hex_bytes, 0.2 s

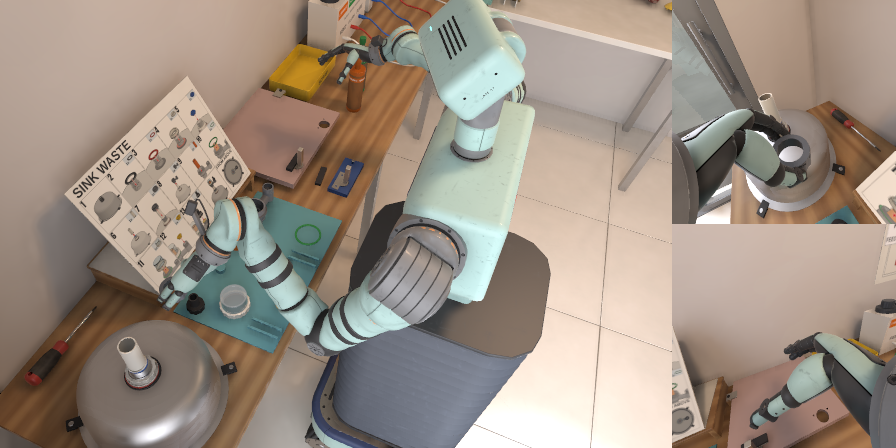R 36 782 1153, -72 57 -39, -48 0 88, 81, tips 13 -10 103, 18 89 104, 3 90 105. L -257 860 528, -46 87 18, 35 -1 94, 45, tips 12 -10 104, 20 -68 105, 5 -68 105. Base. Camera 1839, 5 77 63, 100 -6 0

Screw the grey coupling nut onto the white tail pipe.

80080080080080080000080080080080080080080080080089B5EC7268437CC76BA1580F8027FD800800800800800800800800800
